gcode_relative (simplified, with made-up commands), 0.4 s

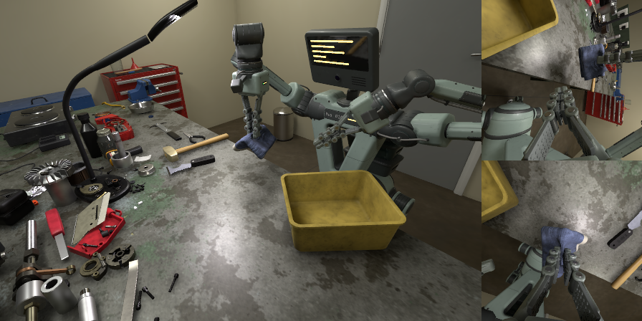R 530 -16 1045, 1 0 -100, 26 -97 0, 7. L 409 124 1015, 41 -65 -64, 34 -54 77, 0. Camera 928 491 1316, -49 -72 -49, -80 60 -8

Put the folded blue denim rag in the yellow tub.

T1 G91 G1 X1.9 Y76.0 Z28.6 A1.8 B-5.8 C11.5 S5.2
T2 G91 G1 X-30.0 Y72.6 Z33.1 A0.0 B0.0 C0.0 S0.2
